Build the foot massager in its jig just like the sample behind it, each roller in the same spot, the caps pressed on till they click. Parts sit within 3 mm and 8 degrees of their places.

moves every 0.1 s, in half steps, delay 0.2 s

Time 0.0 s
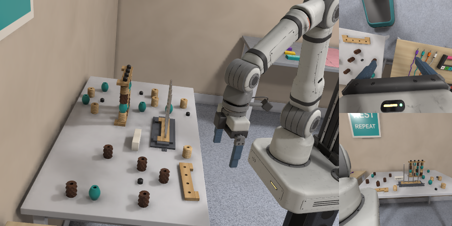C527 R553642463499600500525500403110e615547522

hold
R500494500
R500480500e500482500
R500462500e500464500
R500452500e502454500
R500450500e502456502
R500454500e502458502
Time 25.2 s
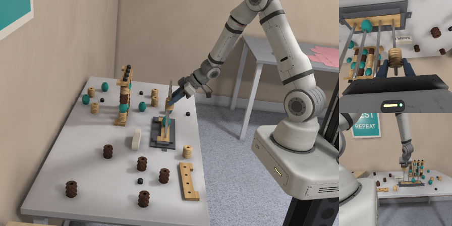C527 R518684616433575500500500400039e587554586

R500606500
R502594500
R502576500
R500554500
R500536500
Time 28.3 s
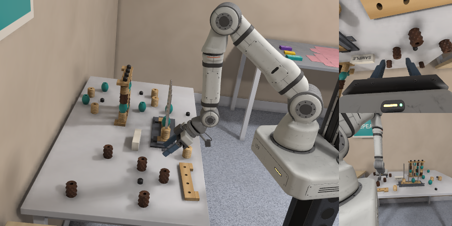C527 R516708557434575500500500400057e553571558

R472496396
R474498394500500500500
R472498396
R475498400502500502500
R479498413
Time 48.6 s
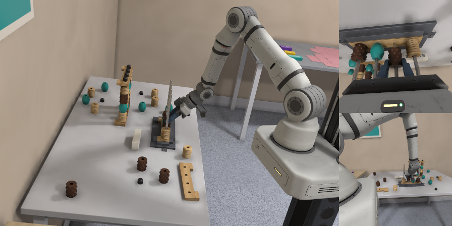C527 R518712630433574500500500400035e577580606

hold
hold
hold
R502498498
R514492498
R530486501
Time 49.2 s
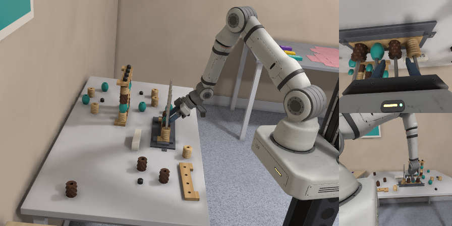C527 R518712630433574500500500400057e577580606

R544478506
R548476515
R538484537
R521492563
R509500585
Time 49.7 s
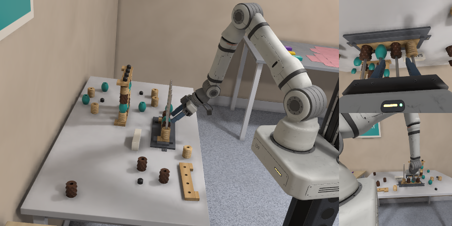C527 R526708631433574500500500400057e583576608

R503502598500502500500
R498502603
R494504605500502500500
R490504604
R488504603
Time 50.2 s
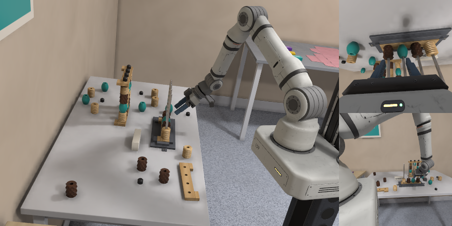C527 R529707653433574500500500400057e590581615

R487504599502502500500
R486504593502504500500
R486502581
R489500565500502500500
R492500547
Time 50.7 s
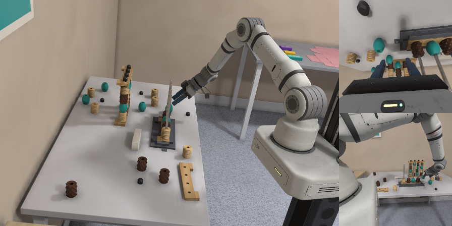C527 R526709679433574501498500400057e592594624

R494500532
R497500516
R499500506
hold
hold
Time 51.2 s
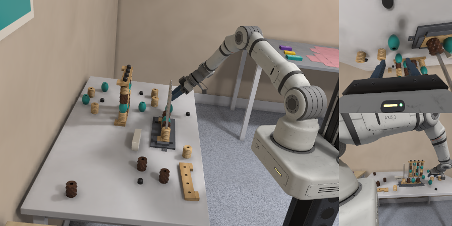C527 R525709691433574502497500400057e592603627

R498514500
R496530499
R494550501
R494560501500502500500
R494562501
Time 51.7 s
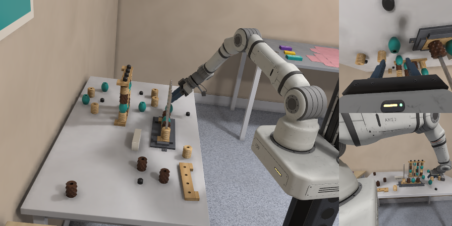C527 R524712691433574502497500400057e592605628

R494554501
R496540499502500500500
R498528500
R498514500
hold
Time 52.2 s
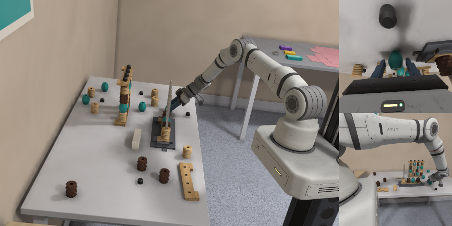C527 R523727691433574503497501400057e590617629

R500500500
hold
R500500500500500500460
R500500500500500500460
R500500500500500500460
hold
R500498500500500500460
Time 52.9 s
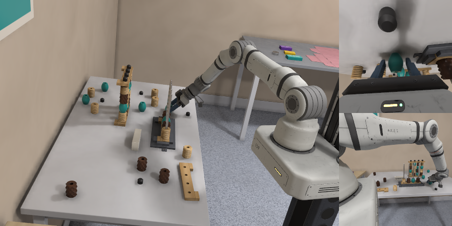C527 R522728691433574503497501400057e590619629

R500498500500500500460
R500496500
R500482500
R500462500
R500434500
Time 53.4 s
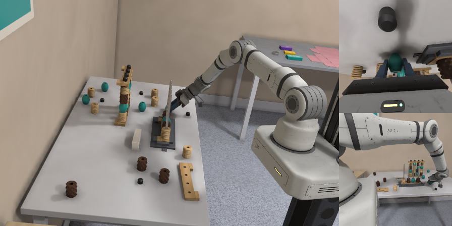C527 R522728691433574503497501400039e590619629

R497414495
R488400488
R479398478
R471398470500500502500
R465402465
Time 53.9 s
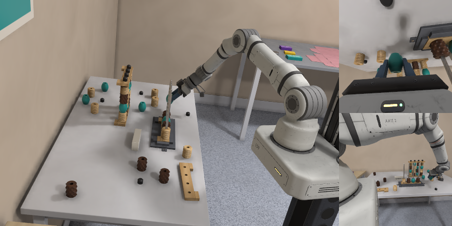C527 R521710690433574503496501400039e590604626

R465404459
R465406455500500502500
R469408448
R472414440
R478422427500498502500
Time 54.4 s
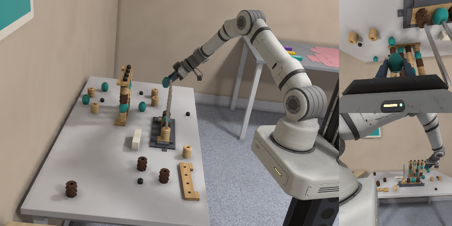C527 R513684681432573504496501400039e589583616

R486430418
R498442408500498500500
R507452404
R514462399498498498500
R520470398498496498500
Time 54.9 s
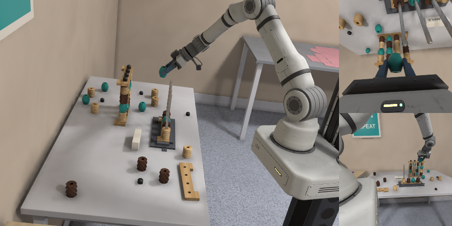C527 R508665661431573504496501400039e590563600

R525476395
R527480395498498498500
R528486397498498498500
R527494405498496498500
R521512425
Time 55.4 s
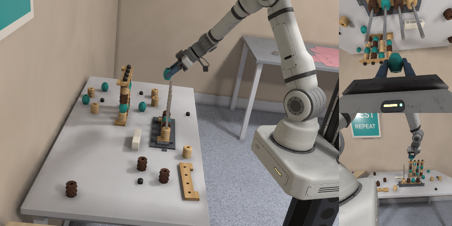C527 R513657634432573502498501400039e595548583

R513526448
R507534473
R504530490
R502518498
hold
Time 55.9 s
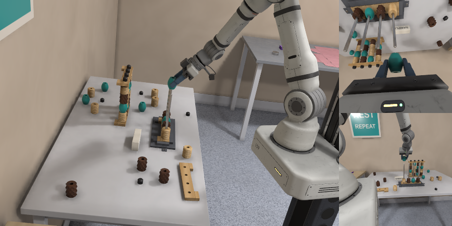C527 R518660617433574501500500400039e597543575

hold
hold
R498508502
R498518502502500498500
R500524502
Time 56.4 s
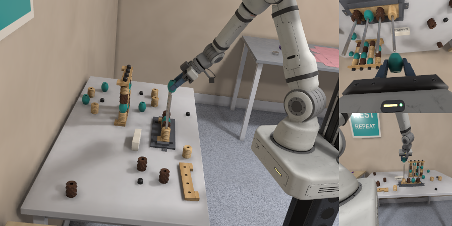C527 R518663616433574500500500400039e596544576

R500528500
R500544500
R500564500
R500586500
R500602500
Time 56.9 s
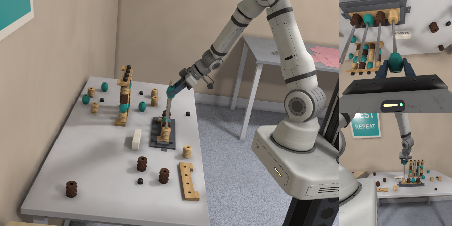C527 R518672616433575501500501400039e592548580

R500608500
R500604500
R500590500
R500574500
R500554500
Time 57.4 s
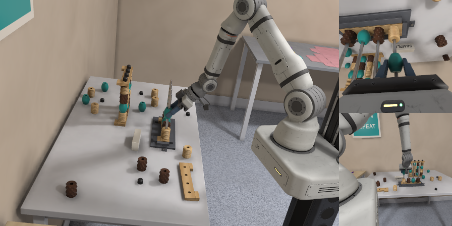C527 R518696616433574501500501400039e579565593

R500536500
R500518500
hold
hold
hold
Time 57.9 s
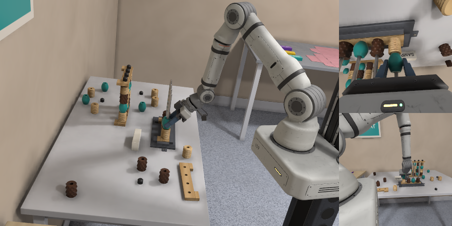C527 R518709616433574501500501400039e573575599

R500498500500500500518
hold
hold
hold
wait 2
R510496500
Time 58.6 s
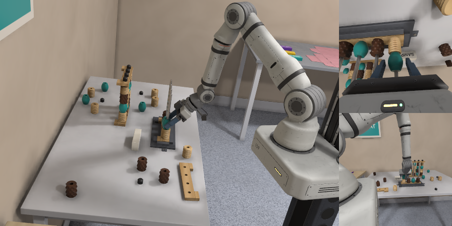C527 R518709616433574501500501400057e573575599

R527488499
R542480505
R552474515
R547474543503504496500
R533480577505508493500
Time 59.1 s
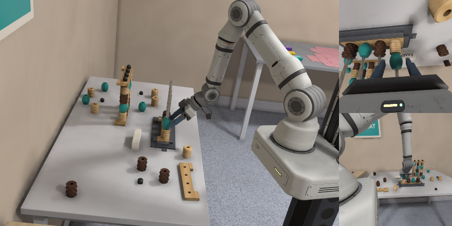C527 R524706617433574501500501400057e577573600

R517486600507510493500
R508488613509512494500
R504488618509512494500
R504488618509514495500
R502490618511516498500
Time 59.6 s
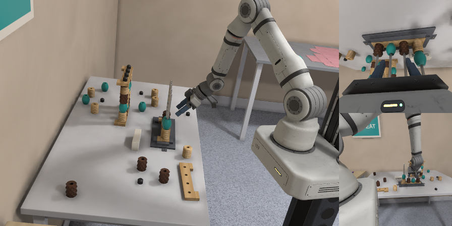C527 R531701640438577511492507401057e586570604

R500490618510516500500
R494488617510516500500
R485488617508518499500
R464490603506520503500
R435498580503520507500
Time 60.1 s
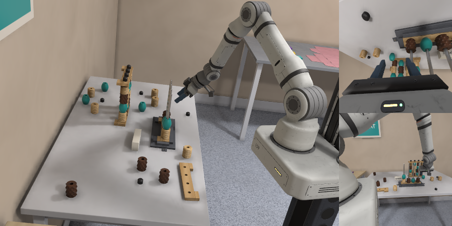C527 R530699671441577525479515403057e590575611

R421508567501518508500
R425518570496518510500
R437526570490516510500
R446532564486514510500
R454530553484514507500
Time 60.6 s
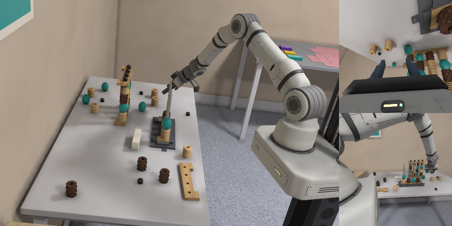C527 R514700693442574535462513408057e584588616

R464526544487512506500
R475518536491510505500
R484510532495510503500
R490504521
hold
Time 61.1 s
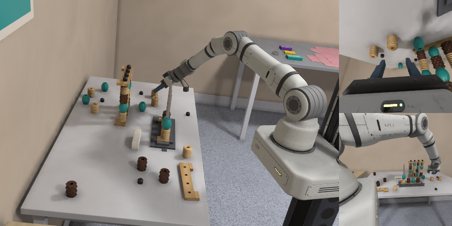C527 R505707705442574533452501412057e580608622

R500500502500502500500
hold
hold
hold
R498512500
R496526501
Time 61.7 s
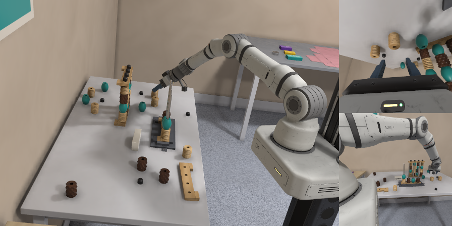C527 R505707707442574534450500414057e580611622

R493546503
R493556503
R495556503
R495548503
R498536502
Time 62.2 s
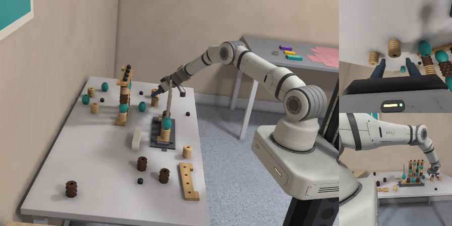C527 R503717708442574534450500414057e579619623

R498524502502498500500
R500512502
R500504500
hold
hold
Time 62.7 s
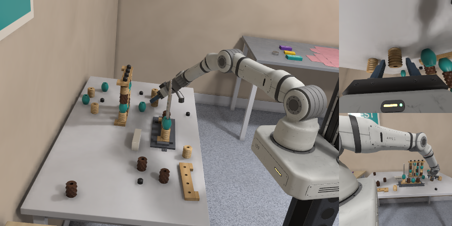C527 R503724708442574534450501413057e578628624

R500500500500500500460
R500500500500500500460
R500500500500500500460
R500500500500500500460
R500500500500500500462
hold
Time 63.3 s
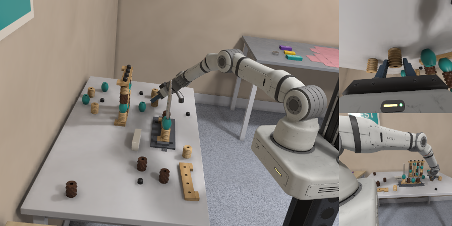C527 R503724708442574534450501413038e578629624

R500488500
R500470500
R500444498
R501418496
R501404482498496500500
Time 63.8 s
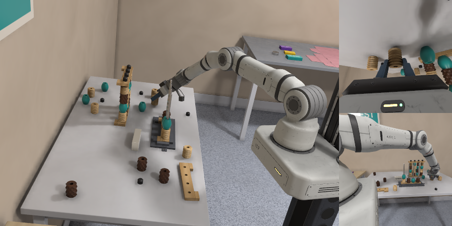C527 R503720708442574534450501413038e578626624

R499400459498492500500
R499406439498488498500
R501412425498484498500
R502420419496482497500
R503422415498482500500
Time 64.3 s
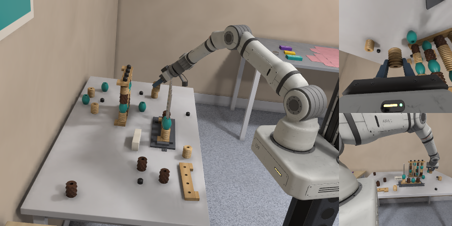C527 R502696699440575530456501410038e579601619

R503426411498482500500
R506428410498482500500
R508428408500482500500
R508430406500482500500
R513432405500482500500
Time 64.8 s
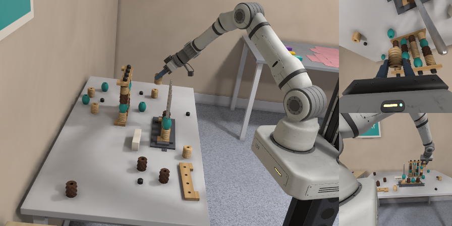C527 R503678679437575520469500405038e583576608

R517436405500482502500
R525442405500482502500
R533448402500480500500
R539456403500480500500
R543464406500482500500
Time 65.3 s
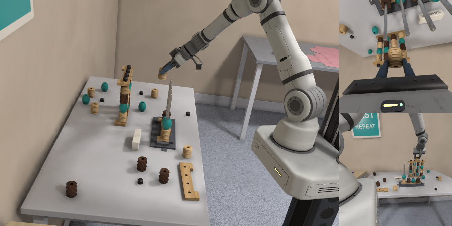C527 R508660651434574510486500401037e590556592

R541482420500486500500
R531506438500488500500
R519526463498492500500
R507532483498496500500
R503524494
